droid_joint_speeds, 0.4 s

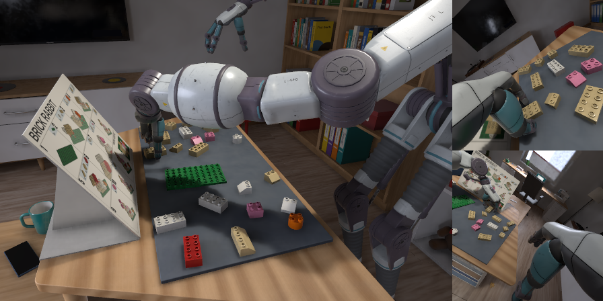R joints 29 128 -48 132 30 -11 85, 445 -532 267, 0 0 -100, 100 0 0, 119, tips 21 -14 152, 30 130 154, 6 130 155. L joints 79 2 -66 52 78 -56 -46, 799 -211 30, 0 -3 -100, -15 99 -3, 26, tips 22 -26 153, 22 -90 155, 8 -54 93. Torso joints 486. Camera 864 662 471, -29 -84 -47, -95 32 1

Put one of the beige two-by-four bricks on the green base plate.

[-0.01, 0.00, 0.01, 0.00, 0.00, 0.00, 0.00, 0.00, 0.000, 0.000, 0.000, 0.000, 0.000, 0.000, 0.000, 0.000, 0.000, 0.00, -0.01, 0.00, -0.02, 0.00, 0.00, -0.02, 0.78, 0.000, 0.000, 0.000, 0.000, 0.000, 0.000, 0.000, 0.000, 0.000, -0.001]
